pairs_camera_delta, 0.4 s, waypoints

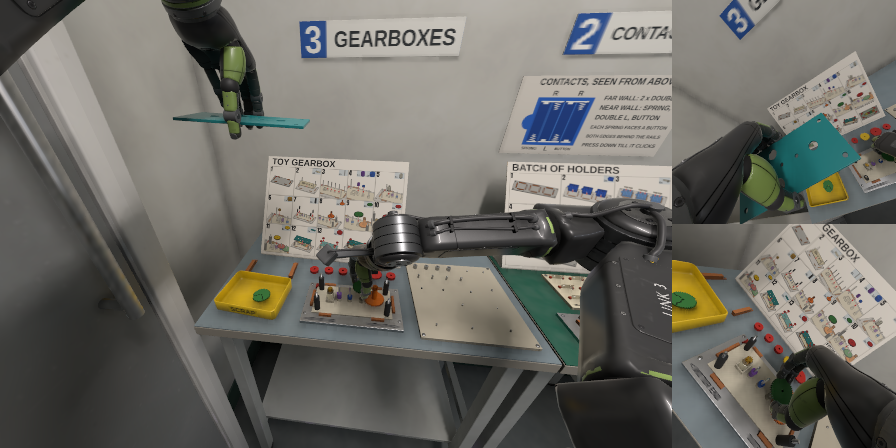R 56 138 542, 1 85 52, -19 -51 84, 31, tips 15 23 124, 24 69 125, 6 71 125, -10 42 56, -22 42 51. L -138 -154 373, 1 87 49, 0 49 -87, 76, tips 14 -3 125, 21 -94 126, 4 -93 125, -13 -93 122, -28 -97 106. Base. Camera 445, 0 -87 -50

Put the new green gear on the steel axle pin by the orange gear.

R: position x=+0 y=+9 z=+6 rotation rx=+0.1 ry=-0.1 rz=+0.0 grip=-15 thumb thumb_x=+2 thumb_y=+20 thumb_z=-5 index index_x=-1 index_y=-10 index_z=-3 middle middle_x=+0 middle_y=-10 middle_z=-3 ring ring_x=+0 ring_y=+0 ring_z=+0 little little_x=+1 little_y=-1 little_z=+1 | L: position x=+0 y=+0 z=+0 grip=-15 thumb thumb_x=+0 thumb_y=-14 thumb_z=+0 index index_x=+0 index_y=+9 index_z=+1 middle middle_x=+0 middle_y=+0 middle_z=+0 ring ring_x=+0 ring_y=+1 ring_z=+0 little little_x=+0 little_y=-1 little_z=+0 | base forward=+0 left=+0 turn_left=+0.0
